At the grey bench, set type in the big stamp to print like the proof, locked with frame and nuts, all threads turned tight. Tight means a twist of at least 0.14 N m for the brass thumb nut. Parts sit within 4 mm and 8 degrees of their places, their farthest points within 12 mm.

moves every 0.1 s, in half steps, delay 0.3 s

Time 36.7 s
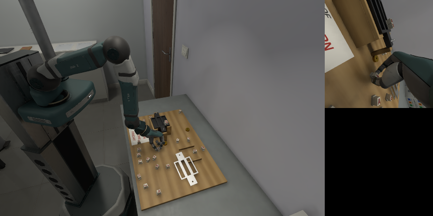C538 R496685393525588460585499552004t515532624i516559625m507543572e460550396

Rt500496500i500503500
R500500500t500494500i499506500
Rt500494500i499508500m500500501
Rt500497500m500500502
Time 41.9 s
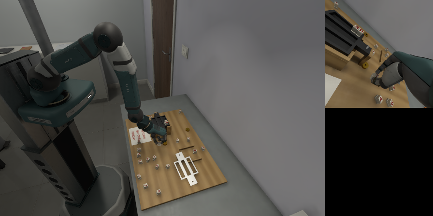C538 R498670399501600493600500508006t515531624i515561626m506543572e451531396

R523468612500476500500
R523488612500478502500
R522500600502480502500
R516508585502484500500
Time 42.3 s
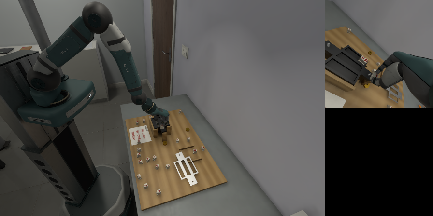C538 R502657419502600494597500523006t515531624i515561626m506543572e444522407

R507518552
R502526520
R500524504
R500518500
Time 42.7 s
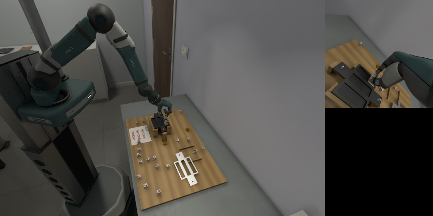C538 R506659436502600495594500534006t515531624i515561626m506543572e445525415

hold
Rt499502499
hold
hold
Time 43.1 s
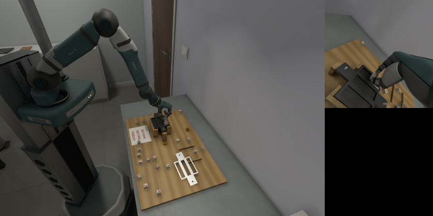C538 R506662436502600495594500534006t515531624i515561626m506543572e447528416

R501504494500502502500
R503508490500504504500
R503512490
R501514494
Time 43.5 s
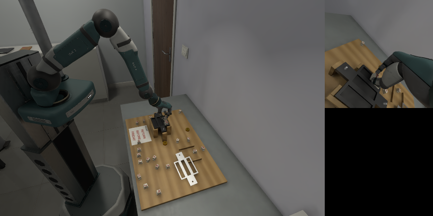C538 R506663436501600495594500533006t514532624i515561626m506543572e447528416

R500510498
hold
hold
hold
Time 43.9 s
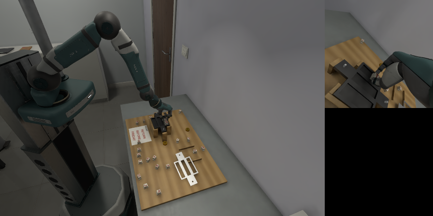C538 R506665434500600495595502532006t514532624i515561626m506543572e448530415

R500502500
hold
R500502498t500501500i500499500
Rt500499500i500501500
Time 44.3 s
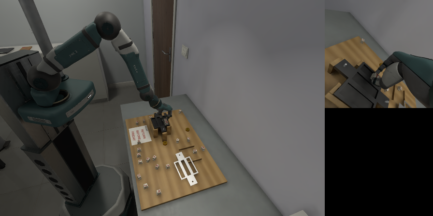C538 R506665434500600495595502532006t514532624i515561626m506543572e448530415

Rt500498500i500502500
hold
hold
Rt500501500i499502500m500500501
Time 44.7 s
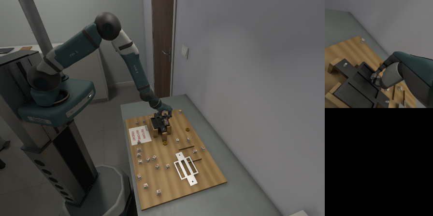C538 R506666434500600495595502532007t514531624i515562626m506543572e449531415

R500498500t501501500i500501500m500500502
R500486500
R496472504498496500500t501496501i500504500
R469472529492480497500m500500501
R439480558487462491500t500496500
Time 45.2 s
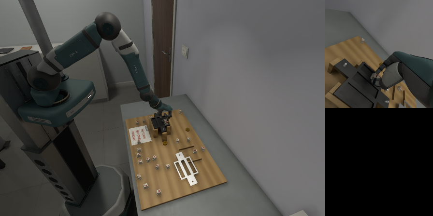C538 R506665434500600495595502532008t515531624i515563626m506543573e448530415

R425486573483452490500
R425492573483450490500
R426512569485452487500
R428538565487454487500
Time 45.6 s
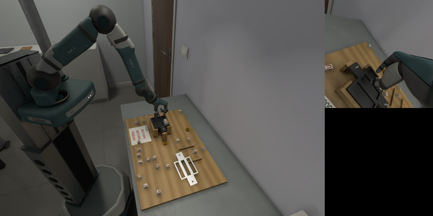C538 R496660444507599487585501553014t515527624i515567626m506543574e442524421

R439562556489462489500
R454572545493470489500
R465570533495478490500
R474558525497484494500
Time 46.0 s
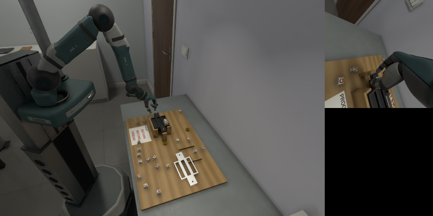C538 R483666456522596481563501578014t515526624i515567626m506543574e440528432

R489540515
R505522508
R506508503500500500500
hold
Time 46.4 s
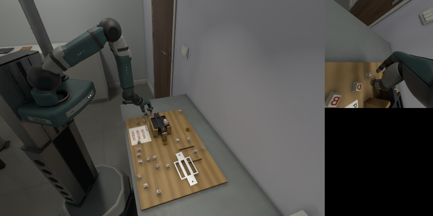C538 R478679461529594482553500585014t515526624i515567626m506543574e443540439

hold
hold
R500506500495486488500
R498512500488474477500
R496516500485468471500
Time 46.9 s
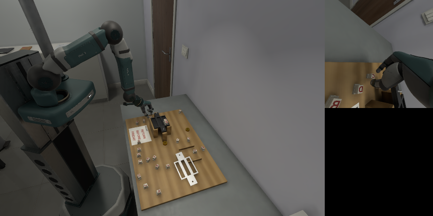C538 R479680462529594482553500585014t515526624i515567626m506543574e444541440

R498516500487470469500
R498516500489472467500
R496514500491476467500t500506500i500494500
R498508500494484478500t500510500
